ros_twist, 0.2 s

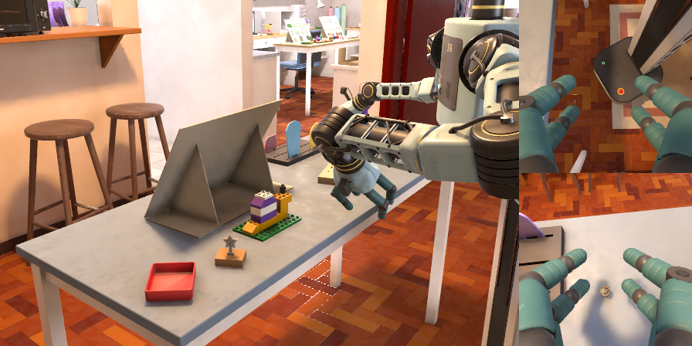R 373 -801 879, 61 -44 -66, -59 -81 0, 35, tips 19 -26 131, 19 25 131, -19 26 131, -19 -25 131. L 294 158 952, -32 -52 -79, -86 51 0, 58, tips 19 37 131, 19 -37 131, -19 -37 131, -19 37 131. Base. Camera 363 1147 1353, 15 -93 -33, -99 -15 -1

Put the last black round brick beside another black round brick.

right_twist: {linear: {x: 0.002, y: 0.004, z: -0.075}, angular: {x: 0.00, y: 0.00, z: 0.00}}
right_gripper: {position: 0.020}
right_thumb: {thumb_x: 0.000, thumb_y: 0.003, thumb_z: -0.001}
right_index: {index_x: 0.000, index_y: -0.003, index_z: -0.001}
right_middle: {middle_x: 0.000, middle_y: -0.008, middle_z: -0.001}
right_ring: {ring_x: 0.000, ring_y: 0.008, ring_z: -0.001}
left_twist: {linear: {x: 0.000, y: 0.000, z: 0.000}, angular: {x: 0.00, y: 0.00, z: 0.00}}
left_gripper: {position: 0.058}
left_thumb: {thumb_x: 0.000, thumb_y: 0.000, thumb_z: 0.000}
left_index: {index_x: 0.000, index_y: 0.000, index_z: 0.000}
left_middle: {middle_x: 0.000, middle_y: 0.000, middle_z: 0.000}
left_ring: {ring_x: 0.000, ring_y: 0.000, ring_z: 0.000}
cmd_vel: {linear: {x: 0.000, y: 0.000}, angular: {z: 0.00}}
